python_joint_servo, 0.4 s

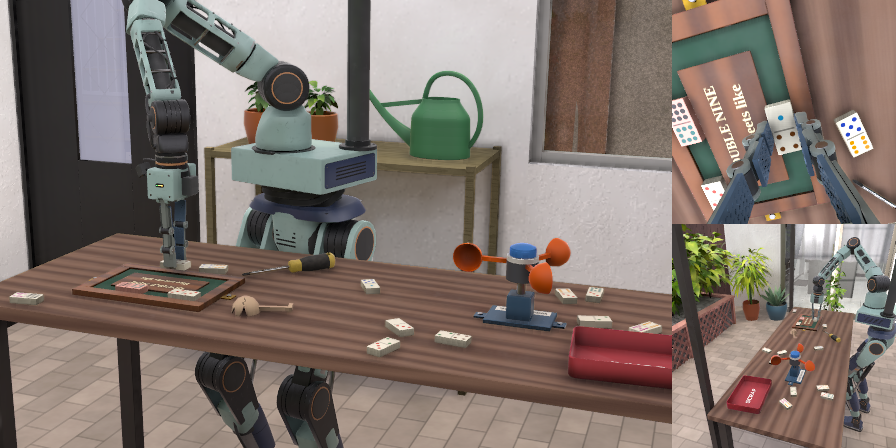R joints 40 53 57 122 -67 47 -45, 432 44 56, 0 0 -100, -96 -28 0, 27. Torso joints 386. Base. Camera 1741 1423 590, -78 -58 -24, -60 80 0
arm.servo_j([0.702, 0.917, 1.000, 2.125, -1.163, 0.819, -0.787])
arm.gripper.move(0.027)
torso.move(0.386)
base.move(0.000, 0.000, 0.000)

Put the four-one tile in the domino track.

arm.servo_j([0.671, 0.947, 0.954, 2.115, -1.201, 0.793, -0.754])
arm.gripper.move(0.000)
